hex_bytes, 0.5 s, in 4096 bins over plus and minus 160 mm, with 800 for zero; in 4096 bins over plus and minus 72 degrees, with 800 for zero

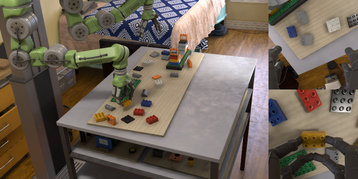R -115 867 1482, 0 100 0, -71 0 -70, 40, tips 18 -26 146, 18 30 146, -18 5 140, -18 -5 140. L 46 741 2094, 0 100 0, -81 0 -58, 126, tips 18 74 147, 18 -74 147, -18 -74 147, -18 74 147. Base. Camera 923, -3 48 88, 100 7 0

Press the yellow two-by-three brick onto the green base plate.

4133007B3800802B73CBC800800800800800800800800800800800800800800800800800800000800800800800800800800800800800800800800800800
